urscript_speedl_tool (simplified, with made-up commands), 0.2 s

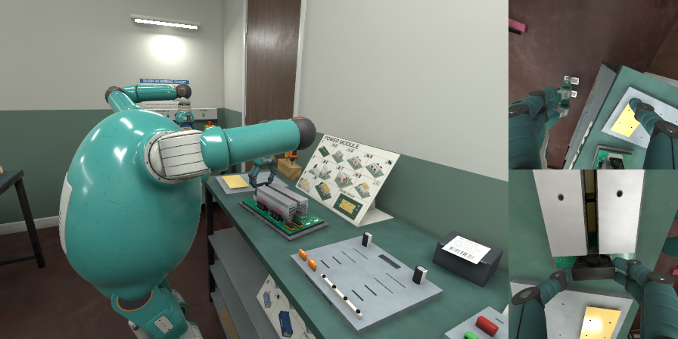R 45 392 1005, -2 100 2, -83 0 -56, 55, tips 0 -36 145, 12 36 147, -12 36 147. L -327 262 1216, -1 100 -1, 73 1 68, 105, tips 0 62 145, 12 -61 147, -12 -61 147. Base. Camera 482, 1 31 95, 100 -2 0

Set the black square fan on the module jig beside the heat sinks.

right: speedl(in_tool([0.001, 0.002, 0.035, 0.00, 0.00, 0.00]), a=5)
right: rq_move(174)
right: set_thumb([0.000, 0.000, 0.000])
right: set_index([0.000, 0.000, 0.000])
right: set_middle([0.000, 0.000, 0.000])
left: speedl(in_tool([0.000, 0.000, 0.000, 0.00, 0.00, 0.00]), a=5)
left: rq_move(41)
left: set_thumb([0.000, 0.000, 0.000])
left: set_index([0.000, 0.000, 0.000])
left: set_middle([0.000, 0.000, 0.000])
set_base([0.000, 0.000, 0.00])
